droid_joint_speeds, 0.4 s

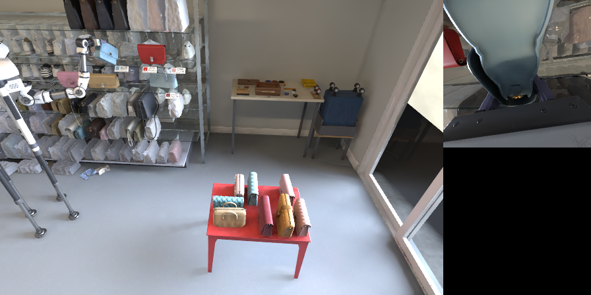R joints 30 85 -11 84 61 -86 -10, 866 -53 1461, 84 51 -18, -54 84 -9, 60. Torso joints 678. Base. Camera 14 -2250 1969, 58 56 -59, 70 -72 1

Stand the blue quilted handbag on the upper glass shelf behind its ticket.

[0.06, -0.14, -0.09, 0.41, -0.27, -0.07, 0.34, 0.53, 0.000, 0.000, 0.000, 0.000]
